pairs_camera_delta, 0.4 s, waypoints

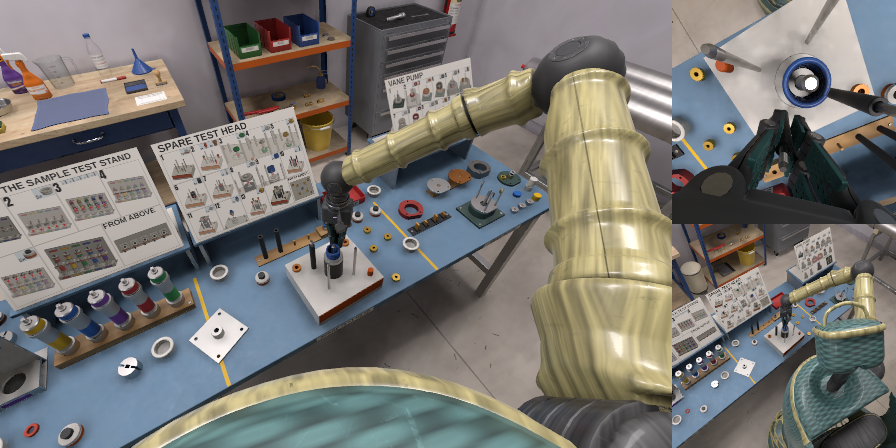R 5 40 948, 0 67 74, -98 -14 13, 12. Head -16 48. Camera 885, 0 -67 -74

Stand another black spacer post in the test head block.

position x=+0 y=+2 z=+3 rotation rx=-0.1 ry=+0.1 rz=+0.0 grip=+10
